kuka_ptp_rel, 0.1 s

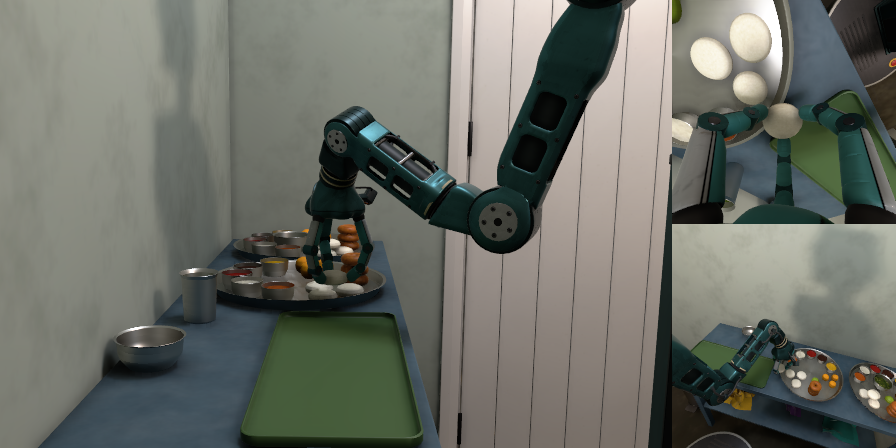R joints 20 13 111 -27 -93 -143, 433 -184 69, 0 1 -100, -39 92 0, 44, tips 0 -30 153, 25 14 152, -28 16 153. Torso joints 656. Base. Camera 343 953 323, 8 -99 -15, -100 -8 1

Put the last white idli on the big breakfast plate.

PTP_REL {A1 2.18, A2 2.11, A3 -3.91, A4 -0.72, A5 0.89, A6 1.74}
GRIP(29.0)
